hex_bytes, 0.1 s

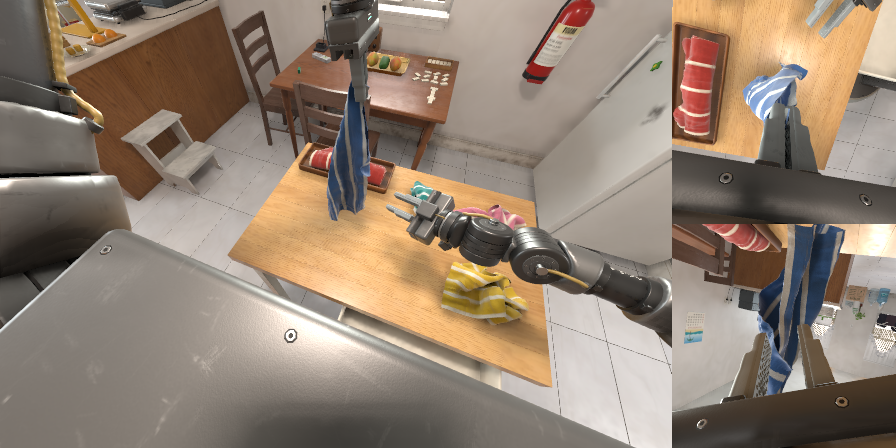R 149 444 347, -65 31 69, -57 41 -71, 26. L 48 226 441, 19 98 -8, -37 0 -93, 2. Base. Camera 1520, 0 84 54, 100 0 0

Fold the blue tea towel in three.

79380B81088280579AC28800800800800800800FC0800800800
